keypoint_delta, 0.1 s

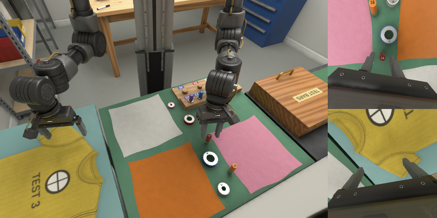R -330 528 325, 0 100 0, -99 0 -12, 110. L 184 540 337, 3 97 -25, -99 0 -12, 42. Base. Camera 1406, 2 76 65, 100 -2 0

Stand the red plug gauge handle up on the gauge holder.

L499517501501499499501499499 B500500500
